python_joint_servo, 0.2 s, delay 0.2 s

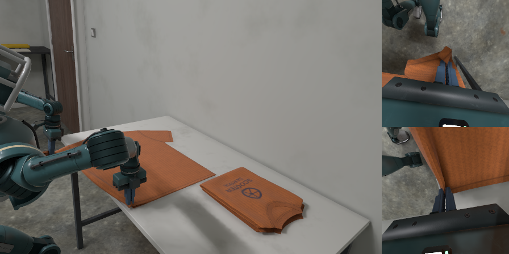R joints -46 132 36 120 -72 63 -36, 387 -246 832, -1 0 -100, 100 -1 -1, 4. L joints 122 73 -120 140 104 -87 63, 267 261 847, -13 0 -99, 1 100 0, 4. Torso joints 259. Base. Camera -58 -1034 1491, 63 69 -37, 76 -65 8
right.servo_j([-0.795, 2.299, 0.635, 2.098, -1.257, 1.094, -0.622])
right.gripper.move(0.004)
left.servo_j([2.129, 1.271, -2.087, 2.439, 1.808, -1.527, 1.098])
left.gripper.move(0.004)
torso.move(0.259)
base.move(0.000, 0.000, 0.000)

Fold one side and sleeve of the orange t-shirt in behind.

right.servo_j([-0.786, 2.294, 0.632, 2.113, -1.258, 1.097, -0.614])
right.gripper.move(0.006)
left.servo_j([2.130, 1.277, -2.087, 2.442, 1.816, -1.531, 1.096])
left.gripper.move(0.007)
